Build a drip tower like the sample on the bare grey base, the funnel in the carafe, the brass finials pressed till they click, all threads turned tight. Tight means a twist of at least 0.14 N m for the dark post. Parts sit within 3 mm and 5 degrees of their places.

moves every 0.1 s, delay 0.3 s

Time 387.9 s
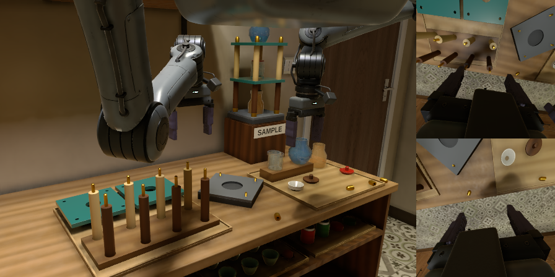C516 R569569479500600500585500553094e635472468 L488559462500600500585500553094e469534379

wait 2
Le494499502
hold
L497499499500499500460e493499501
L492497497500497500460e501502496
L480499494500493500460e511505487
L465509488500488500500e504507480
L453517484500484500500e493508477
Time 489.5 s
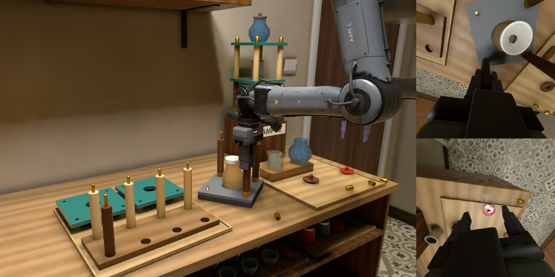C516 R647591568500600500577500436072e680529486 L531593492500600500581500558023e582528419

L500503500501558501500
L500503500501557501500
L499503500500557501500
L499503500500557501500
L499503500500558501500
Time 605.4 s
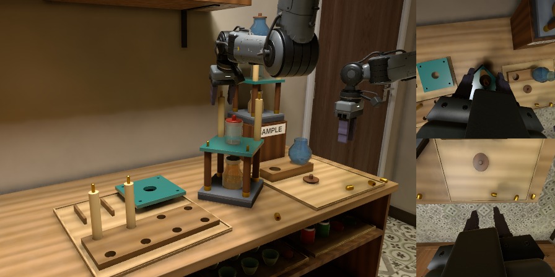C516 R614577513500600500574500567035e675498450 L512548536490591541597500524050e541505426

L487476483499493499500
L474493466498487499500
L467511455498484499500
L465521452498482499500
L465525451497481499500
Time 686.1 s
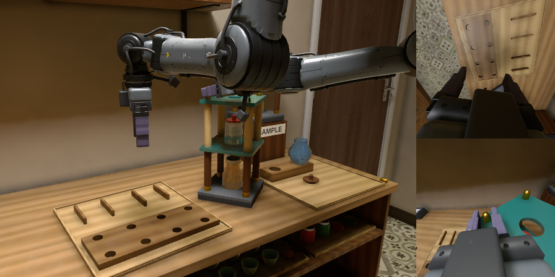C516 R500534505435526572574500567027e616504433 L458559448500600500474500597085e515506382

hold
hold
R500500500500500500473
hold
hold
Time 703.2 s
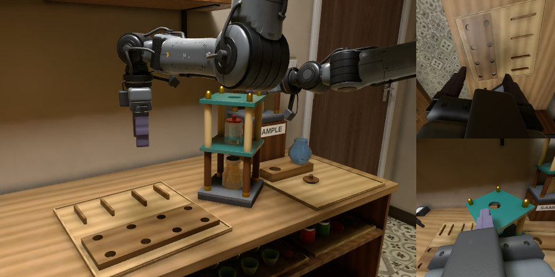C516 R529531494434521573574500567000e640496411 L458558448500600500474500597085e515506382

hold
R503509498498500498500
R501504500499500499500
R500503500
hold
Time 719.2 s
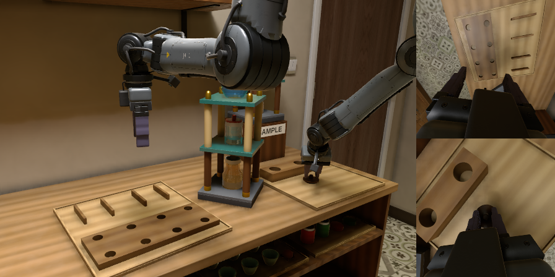C516 R596616536509587549599500483014e630506459 L458559448500600500474500597085e515506382

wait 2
R500490500
R500478500500498500500
R500463501500495500500e535498487
R500450501500491500500
R499443500500489500500
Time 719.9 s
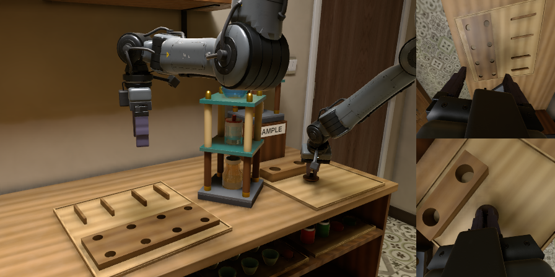C516 R596609536507587549599500485012e634506456 L458559448500600500474500597085e515506382

R498440500500488500500
R496439500500486500500
R494440500500486500500
R487442497500486500500e523490499
R480443495500485500500e515493500
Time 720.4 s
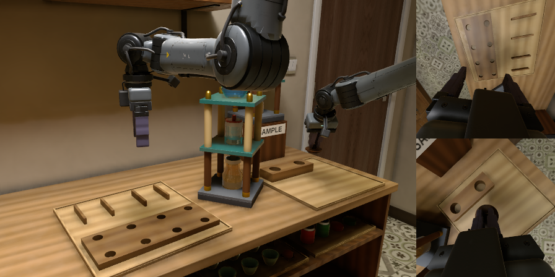C516 R595580536497587550600500505012e656501449 L458559448500600500474500597085e515506382

R473446493500484500500e504498500
R466451491500484500500
R459456489500485500500
R455458487500484501500
R454460486500484501500
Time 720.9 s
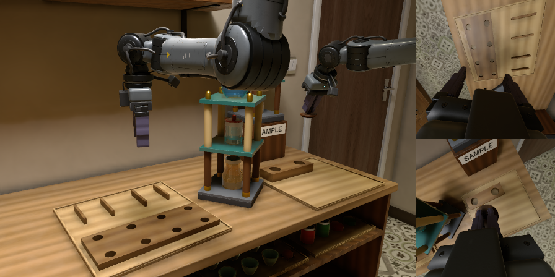C516 R583550533484587547594500534012e662499449 L459559448500600500474500597085e515506382

R454462486500485500500
R454461487500485500500
R454461486500485500500
R454461485500485500500
R455461486500486500500
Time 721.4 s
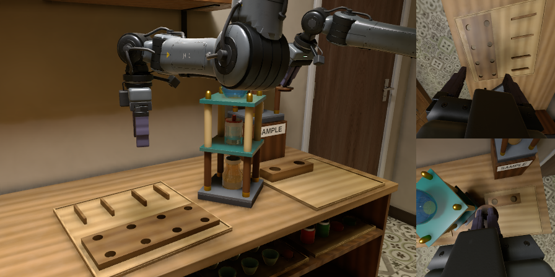C516 R558527526470586540580500560012e643505450 L459559448500600500474500597085e515506382

R454461486500486500500
R454463485500487500500
R455473486500488500500
R459487487500490500500
R474504491499493501500
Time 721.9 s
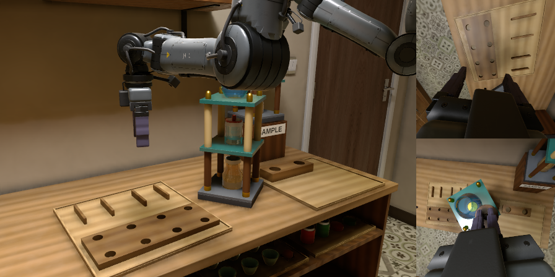C516 R532505518461587531561500579012e615505454 L458559448500600500474500597085e515506382

R490516496499496501500
R498514499
hold
hold
hold
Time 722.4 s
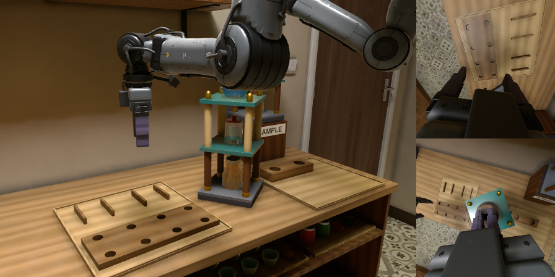C516 R520507514457586526551500586012e607504455 L459559448500600500474500597085e515506382

R501503500
R501506500
R501507500501500500500
R500506500
R500506500
R500506500
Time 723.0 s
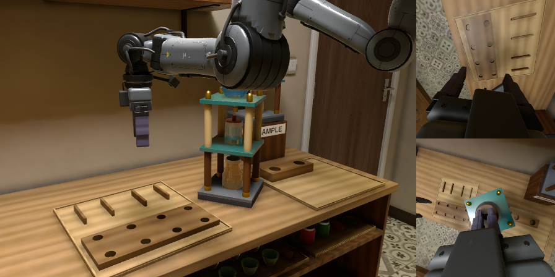C516 R520508514457586526552500586012e609504455 L458559448500600500474500597085e515506382

R500506500
R500506500
R501504500
hold
R500501500
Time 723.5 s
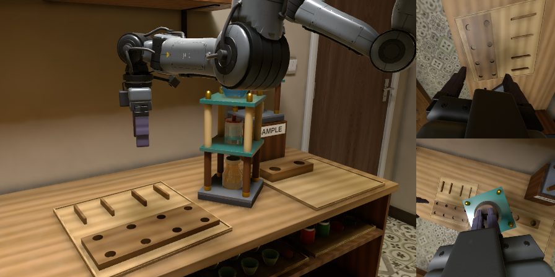C516 R520512514457586526552500586012e612505455 L458559448500600500474500597085e515506382

hold
R500501500500500499524
hold
hold
hold
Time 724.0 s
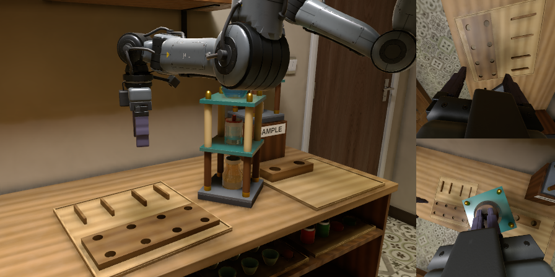C516 R520512514457586526552500586012e611505455 L458559448500600500474500597085e515506382

hold
hold
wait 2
R500491500500500500540
R503485500500501500540
R516490498498503498540
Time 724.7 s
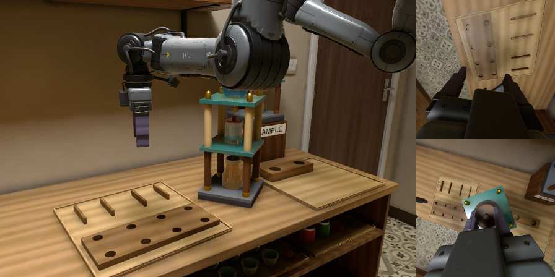C516 R520513514457587526552500586036e612505455 L458559448500600500474500597085e515506382

R531502494496505495540
R541518491496506493540
R547530491495507492539
R550535491494509492500
R549535490494509492500
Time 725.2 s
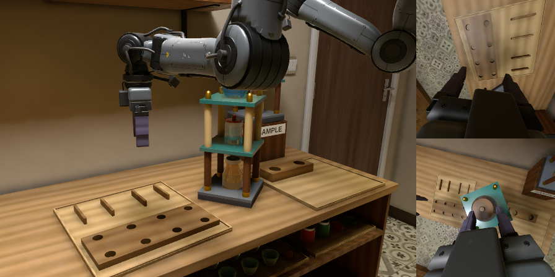C516 R532512511465590525557500582069e616505451 L458559448500600500474500597085e515506382

R549535490493509492500
R549534490492509492500
R549534489492509492500
R549535489492509492500
R548535489492509492500
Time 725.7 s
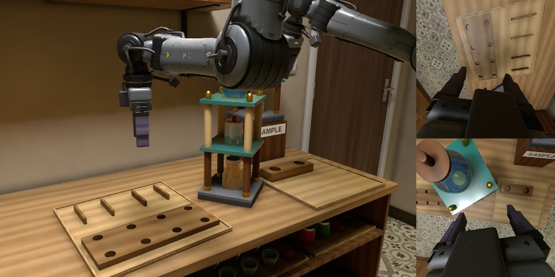C516 R560531506482597517570500571094e634505439 L458559448500600500474500597085e515506382

R547534490493508493500
R546532490494507494500
R542530490494507495500
R530525493496505497500
R517518497498502498500
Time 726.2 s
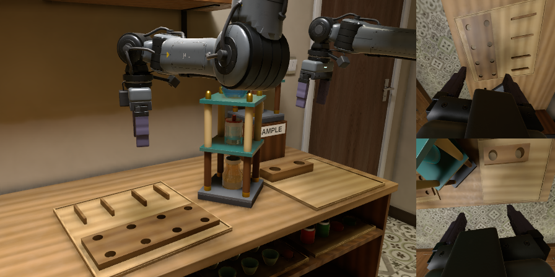C516 R584549500496600506580500560094e643501425 L458559448500600500474500597085e515506382

R507509499
hold
hold
hold
hold
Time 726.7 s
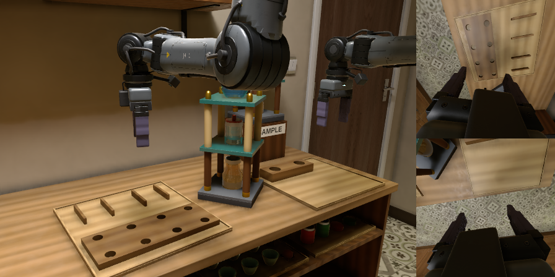C516 R595559497500600500583500555094e644500421 L458559448500600500474500597085e515506382

Re503500502
Re507500505
Re510500508
Re510501509
Re509501510
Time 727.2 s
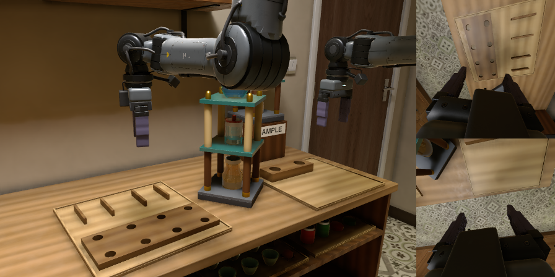C516 R595559497500600500583500555094e645500422 L458559448500600500474500597085e515506382

Re508501511
R500501500e507501512
R500500500e506501512
R500493500500500502500e503500505
R499485500500500504500e498499495
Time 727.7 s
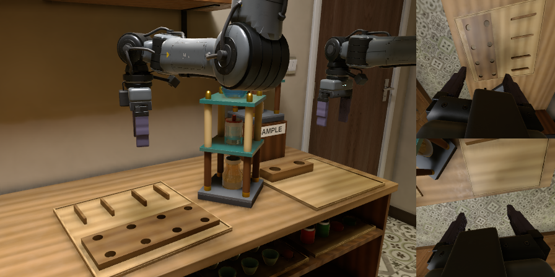C516 R595559497500600500583500555094e650500427 L458559448500600500474500597085e515506382

R498474500501500507500
R497463500501500511500
R497459500501500513500
R497460501501500513500
R498468500501500509500
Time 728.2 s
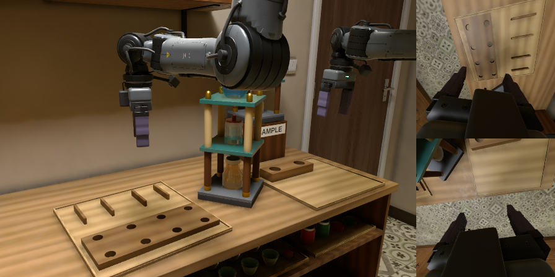C516 R594547497489599501583509555094e646499422 L459559448500600500474500597085e515506382

R499478500501500505500
R500489500
R499497500500500501500
hold
hold
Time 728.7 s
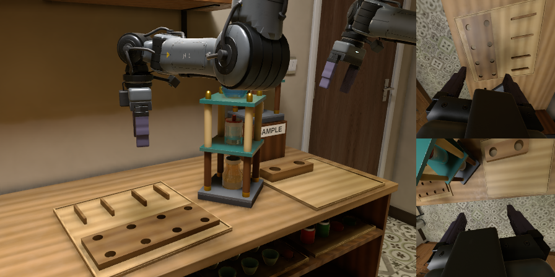C516 R594532498474596503581520556094e637499415 L458559448500600500474500597085e515506382

hold
hold
R500500500
hold
hold
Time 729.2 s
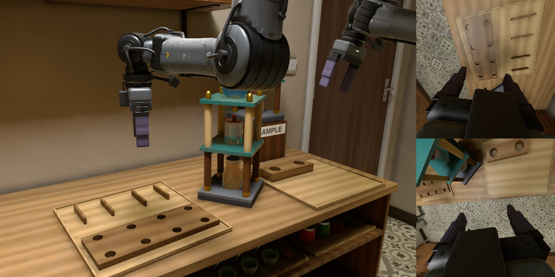C516 R593532498473596503580520556094e636499415 L458559448500600500474500597085e515506382

hold
hold
hold
hold
hold
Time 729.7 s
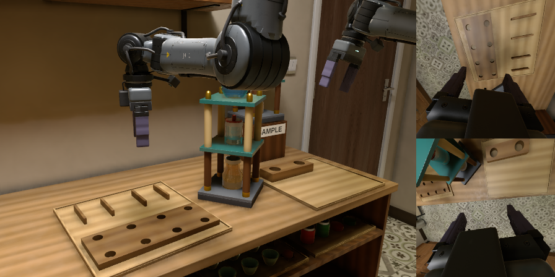C516 R593532498473596503580520556094e636499415 L458559448500600500474500597085e515506382

done
